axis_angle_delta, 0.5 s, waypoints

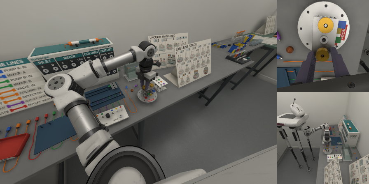R 655 -172 116, 0 0 -100, -89 -46 0, 30. Base. Camera 247 -21 505, 68 -18 -71, -26 -96 0

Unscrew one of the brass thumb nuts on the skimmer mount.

position: 0.1 0.0 0.0; rotation: 0.00 0.00 -1.00 66.1
